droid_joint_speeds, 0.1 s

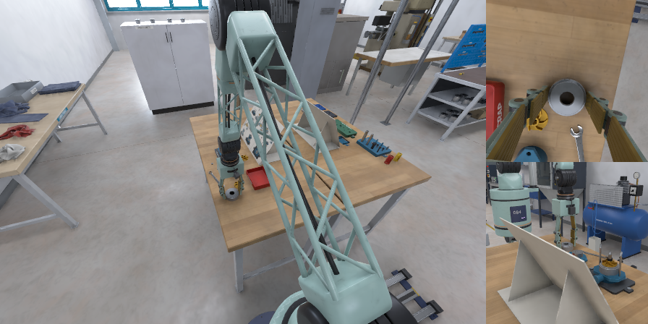R joints -1 51 116 0 13 1, 712 14 31, 0 0 -100, 0 100 0, 81. Torso joints 281. Camera 59 182 858, 70 -25 -66, -34 -94 0

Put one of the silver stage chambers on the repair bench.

[0.00, 0.00, 0.00, 0.00, 0.00, 0.00, 0.51, 0.000]
